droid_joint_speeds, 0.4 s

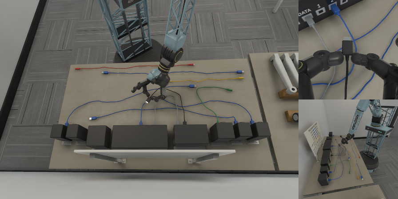R joints -11 52 -20 121 75 -26 80, 644 -237 96, 22 -64 -73, -92 -38 5, 12, tips 0 -20 159, 30 95 176, 0 15 161, -30 96 176. Torso joints 569. Base. Camera 992 -383 976, -36 14 -92, 53 85 -7

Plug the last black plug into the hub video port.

[0.37, -0.05, 0.29, -0.03, -1.20, -0.17, 0.28, 1.00, 0.000, 0.000, 0.000, 0.000, 0.000, 0.000, 0.000, 0.000, 0.000, 0.000, 0.000, 0.000, -0.002, 0.000, 0.000, 0.000]
